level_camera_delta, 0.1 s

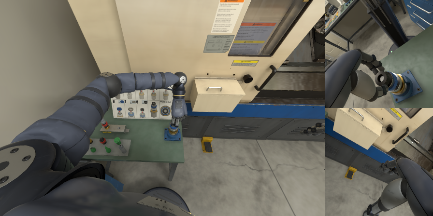R 472 356 135, 0 100 0, 21 0 98, 96, tips 15 -12 123, 21 106 124, 4 106 125, -13 107 122, -28 104 102. L 65 537 360, 1 100 0, 2 0 100, 30, tips 15 -24 124, 25 -69 126, 7 -69 126, -10 -43 55, -22 -42 51. Base. Head 22 50. Camera 700, 0 77 64, 100 0 0

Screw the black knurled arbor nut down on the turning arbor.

R500500500t500500500r500500500l500500500 L500501500500455500507t500504500i500496500m500496500r500501502l500501501 B500500500
